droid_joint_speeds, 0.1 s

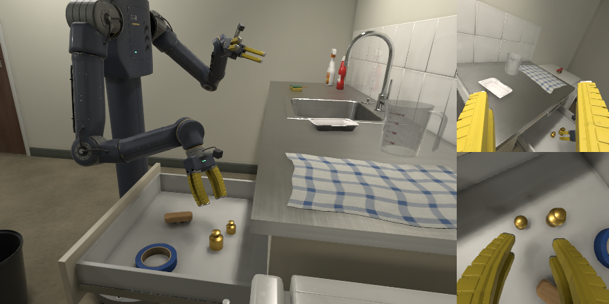R joints -1 17 -4 111 28 -104 -106, 501 -396 106, 42 -32 -85, -57 -82 3, 53. L joints 35 38 -34 137 50 -54 -116, 553 70 554, 68 -73 -7, -65 -65 40, 110. Camera 699 -1206 586, -17 92 -35, 98 19 2

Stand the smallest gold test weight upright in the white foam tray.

[0.27, 0.08, -0.13, -0.53, 0.04, 0.33, -0.13, 0.53, 0.00, 0.00, 0.00, 0.00, 0.00, 0.00, 0.00, 0.00]
